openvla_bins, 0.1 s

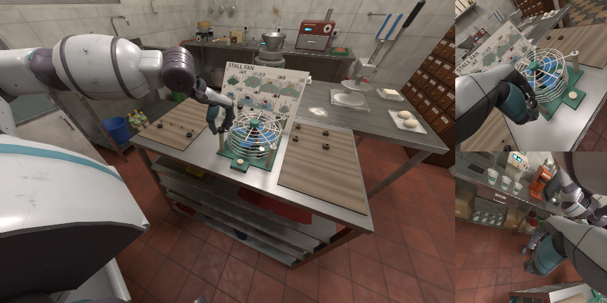R 638 195 103, 0 71 71, -76 45 -46, 36, tips 21 30 153, 30 86 155, 6 86 155. L -27 -94 594, -1 72 70, -76 45 -47, 34, tips 21 -30 153, 30 -85 155, 6 -85 154. Base. Head 45 45. Camera 496, 0 -71 -70

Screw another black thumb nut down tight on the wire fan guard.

128 128 128 128 128 128 76 128 128 128 128 128 128 128 128 128 128 128 128 129 105 105 73 128 128 128 128 128 128 128 128 128 128 128 128 128 128
